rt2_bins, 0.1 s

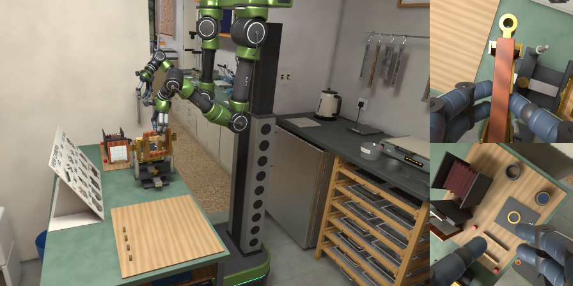R 433 -330 1184, 25 0 -97, -74 -65 -19, 27, tips 0 -23 145, 12 22 147, -12 22 147. L 467 186 1158, 21 12 -97, 23 -97 -6, 11, tips 0 13 145, 12 -15 146, -12 -14 147. Base. Camera 723 1384 1605, -37 -85 -38, -92 39 4

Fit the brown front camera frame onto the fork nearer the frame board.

0 128 128 128 128 128 128 199 128 128 128 128 128 128 128 128 128 128 121 120 127 128 121 255 128 128 128 128 128 128 128 128 128 128 128 128
